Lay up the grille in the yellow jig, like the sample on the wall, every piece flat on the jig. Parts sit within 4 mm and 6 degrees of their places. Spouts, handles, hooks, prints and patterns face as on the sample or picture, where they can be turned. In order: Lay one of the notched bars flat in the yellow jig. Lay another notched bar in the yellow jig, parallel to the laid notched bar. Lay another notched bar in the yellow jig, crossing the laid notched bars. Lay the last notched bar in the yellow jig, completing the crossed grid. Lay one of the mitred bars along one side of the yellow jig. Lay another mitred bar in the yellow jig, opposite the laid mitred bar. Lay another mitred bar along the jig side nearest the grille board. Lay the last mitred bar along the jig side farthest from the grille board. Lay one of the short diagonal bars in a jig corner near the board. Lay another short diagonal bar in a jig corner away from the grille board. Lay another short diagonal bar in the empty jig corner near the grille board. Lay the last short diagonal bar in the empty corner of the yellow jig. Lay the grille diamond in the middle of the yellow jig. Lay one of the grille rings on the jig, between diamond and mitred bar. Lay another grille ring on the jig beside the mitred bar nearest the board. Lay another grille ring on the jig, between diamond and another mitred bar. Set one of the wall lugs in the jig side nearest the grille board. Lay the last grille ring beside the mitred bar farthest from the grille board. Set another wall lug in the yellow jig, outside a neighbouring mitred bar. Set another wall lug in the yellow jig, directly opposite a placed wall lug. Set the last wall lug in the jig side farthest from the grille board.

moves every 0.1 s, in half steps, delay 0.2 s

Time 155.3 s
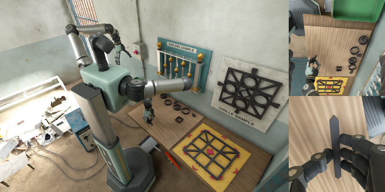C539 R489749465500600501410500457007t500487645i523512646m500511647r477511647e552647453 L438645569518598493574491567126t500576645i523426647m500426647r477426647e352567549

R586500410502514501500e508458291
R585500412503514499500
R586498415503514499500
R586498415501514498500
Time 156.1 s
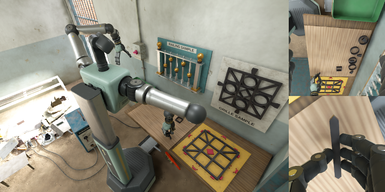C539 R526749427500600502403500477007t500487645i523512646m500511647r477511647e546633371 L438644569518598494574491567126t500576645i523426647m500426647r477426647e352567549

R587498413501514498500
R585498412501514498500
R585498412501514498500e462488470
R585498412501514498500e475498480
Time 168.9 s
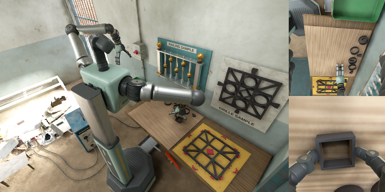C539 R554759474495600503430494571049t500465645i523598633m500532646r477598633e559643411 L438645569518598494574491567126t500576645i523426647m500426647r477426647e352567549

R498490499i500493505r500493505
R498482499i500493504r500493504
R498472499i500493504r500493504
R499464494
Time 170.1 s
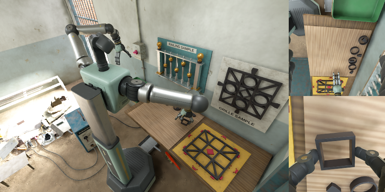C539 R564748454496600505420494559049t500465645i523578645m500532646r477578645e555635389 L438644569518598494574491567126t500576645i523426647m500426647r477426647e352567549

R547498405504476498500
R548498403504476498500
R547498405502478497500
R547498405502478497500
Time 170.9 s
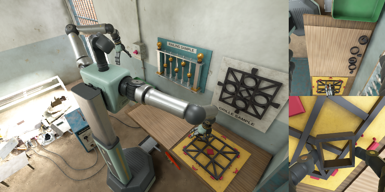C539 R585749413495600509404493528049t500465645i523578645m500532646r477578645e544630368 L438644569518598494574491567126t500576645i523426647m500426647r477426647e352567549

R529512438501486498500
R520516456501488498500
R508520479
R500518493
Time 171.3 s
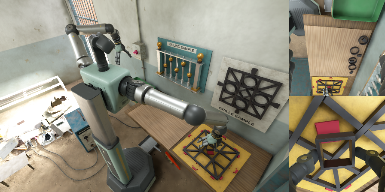C539 R594751395494599510401493514049t500465645i523578645m500532646r477578645e544630367 L438644569517598494574491567126t500576645i523426647m500426647r477426647e352567549

R497510501
hold
hold
R496496500500500500500
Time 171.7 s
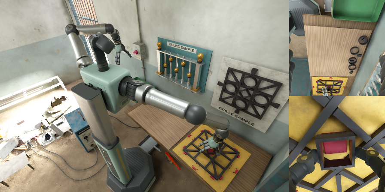C539 R595755393494599510401493511049t500465645i523578645m500532646r477578645e545632370 L438645569517598494574491567126t500576645i523426647m500426647r477426647e352567549

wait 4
R497496501
hold
hold
hold
R499496502
R501498503
R501502503
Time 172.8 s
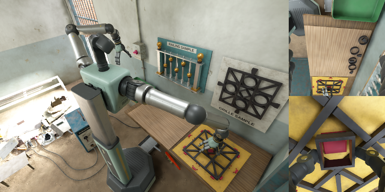C539 R595755393494599510401493511049t500465645i523578645m500532646r477578645e545632370 L438644569517598494574491567126t500576645i523426647m500426647r477426647e352567549

R498506499
R497506498
R496504495
R496504495
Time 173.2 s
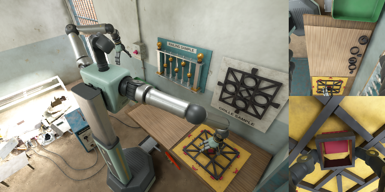C539 R596756393494599510401493511049t500465645i523578645m500532646r477578645e546632370 L438645569517598494574491567126t500576645i523426647m500426647r477426647e352567549

R497504498
R496506502493500500500
R498506503486500500500
R499506506485500502500
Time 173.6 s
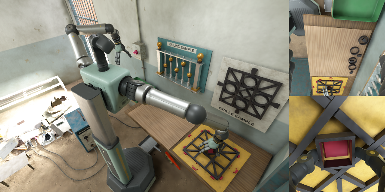C539 R595758393494599510401493511049t500465645i523578645m500532646r477578645e546633371 L438644569517598494574491567126t500576645i523426647m500426647r477426647e352567549

R499504506487500502500
hold
R497498501
hold
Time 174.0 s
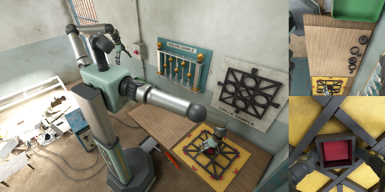C539 R595760393493600500401493512049t500465645i523578645m500532646r477578645e549635375 L438645569517598494574491567126t500576645i523426647m500426647r477426647e352567549

hold
hold
hold
R498500499
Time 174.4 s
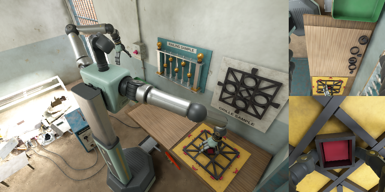C539 R595760394493600499401493512049t500465645i523578645m500532646r477578645e549635376 L438644569518598494574491567126t500576645i523426647m500426647r477426647e352567549

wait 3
Rt500506499m500491499
R497498501t500499500m500499500
R497490501m500501500
R497482501t500499500
R498474499t500499500m500501500
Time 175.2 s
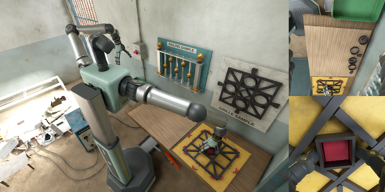C539 R595760393493600499401493512051t500464645i523578645m500533647r477578645e549635376 L438645569517598494574491567126t500576645i523426647m500426647r477426647e352567549

R497470498
R497472498t500496500i500506497m500505500r500506497
R497478501i500514492r500514492
R497488501i500517490r500517490
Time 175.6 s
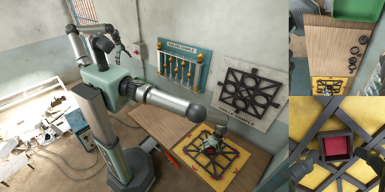C539 R595755393493600499401493512053t500463645i523578645m500534647r477578645e547633373 L438644569517598494574491567126t500576645i523426647m500426647r477426647e352567549

Ri500513491r500513491
Ri500512491r500512491
Ri500509493r500509493
Ri500506495r500506495
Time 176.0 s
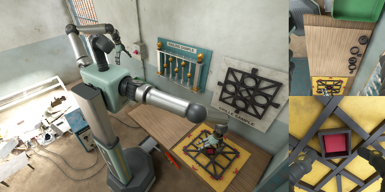C539 R595753393493600499401493512060t500460645i523594636m500538647r477594636e547633372 L438645569517598494574491567126t500576645i523426647m500426647r477426647e352567549

Ri500503497r500503497
R497496501
hold
R498496499
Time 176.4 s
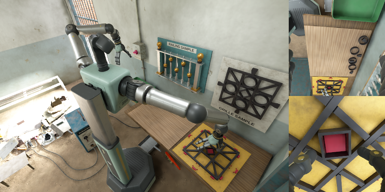C539 R595753393493600499401493512061t500460645i523601630m500538647r477601630e547633372 L438644569517598494574491567126t500576645i523426647m500426647r477426647e352567549

hold
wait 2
R493490507t500496500m500503500
R487484520t500493500m500507500
R478484543501502498500t500490500m500510500
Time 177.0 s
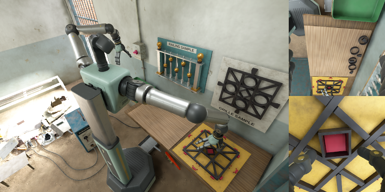C539 R595753393493600499401493512061t500460645i523602629m500538647r477602629e547632372 L438644569517598494574491567126t500576645i523426647m500426647r477426647e352567549

R471484566t500491500m500509500
R463486583504502498500t500493500
R458490594504504498500
R454494596503504499500
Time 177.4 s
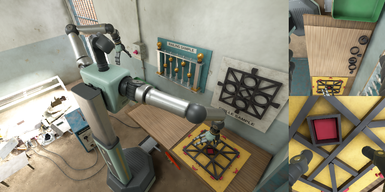C539 R592750402494600500401494513077t500452645i523602629m500547647r477602629e546631371 L438644569517598494574491567126t500576645i523426647m500426647r477426647e352567549

R456496597503504499500
R456496597506504499500
R455496599506502499500
R454496596504502498500
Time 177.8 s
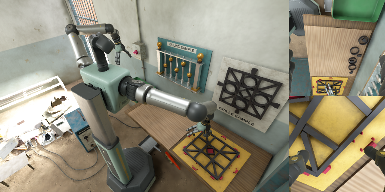C539 R583749423495600502401495516083t500449645i523602629m500549647r477602629e548633375 L438645569517598494574491567126t500576645i523426647m500426647r477426647e352567549

R454498596504504498500e525512551
R455498599504504498500
R457496600504504498500
R453498598506502499500
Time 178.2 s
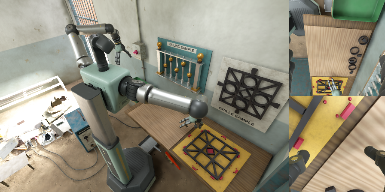C539 R574749444497600505402496518083t500449645i523602629m500549647r477602629e553635383 L438644569517598494574491567126t500576645i523426647m500426647r477426647e352567549

R457498596506502499500
R455498595504504498500
R454498596504504498500
R456496597504502498500e512514583
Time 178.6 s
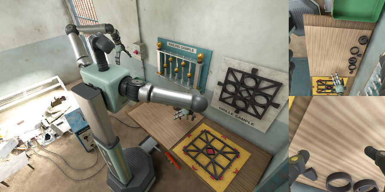C539 R565749466499600509402497520083t500449645i523602629m500549647r477602629e557639396 L438645569517598494574491567126t500576645i523426647m500426647r477426647e352567549

R457498596504502498500
R456498597504504498500
R457498596504504498500
R456496597504504498500
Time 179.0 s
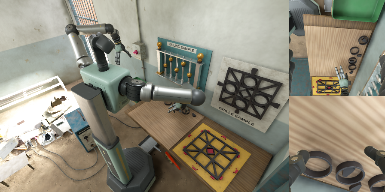C539 R556749488501599511402498522083t500449645i523602629m500549647r477602629e560643413 L438644569517598494574491567126t500576645i523426647m500426647r477426647e352567549

R455498599504504498500
R457500596504502498500
R458500594504502498500e477508594
R460502591504504498500
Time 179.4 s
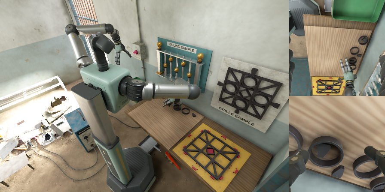C539 R547749509503599514403499525083t500449645i523602629m500549647r477602629e558647433 L438645569518598494574491567126t500576645i523426647m500426647r477426647e352567549

R463502583505504496500
R468508563
R479510546
R489514521
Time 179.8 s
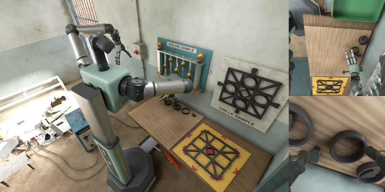C539 R538750529505599516404501527083t500449645i523602629m500549647r477602629e552649451 L438645569518598494574491567126t500576645i523426647m500426647r477426647e351567549

R497514505
hold
hold
hold
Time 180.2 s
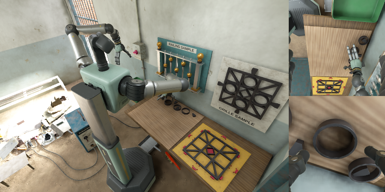C539 R535753535506598516404501527083t500449645i523602629m500549647r477602629e549652458 L438645569518598494574491567126t500576645i523426647m500426647r477426647e351567549

R499500497
hold
R499508497
R500514496503502499500
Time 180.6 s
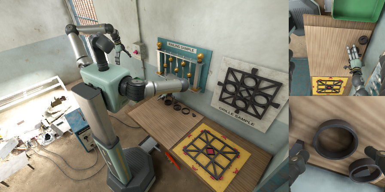C539 R535753535506598517404501527083t500449645i523602629m500549647r477602629e549652457 L438645569518598494574491567126t500576645i523426647m500426647r477426647e351567549

R500518496
R501516498500500500500
R500514500
R498510499
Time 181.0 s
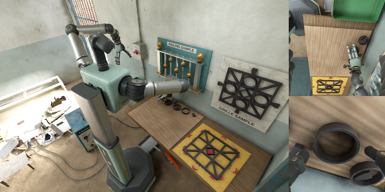C539 R535756535506598517404501528083t500449645i523602629m500549647r477602629e549653457 L438645569518598494574491567126t500576645i523426647m500426647r477426647e351567549

hold
hold
hold
hold
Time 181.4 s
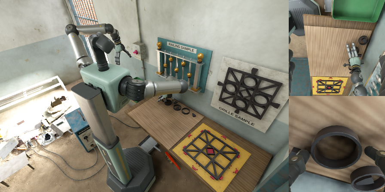C539 R535758535506598517404501528083t500449645i523602629m500549647r477602629e548655458 L438645569518598494574491567126t500576645i523426647m500426647r477426647e351567549

hold
R502500497
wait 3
Rt500505500m500497500
Rt500507500m500495500
R499500497t500506500
Rt500503500m500495500
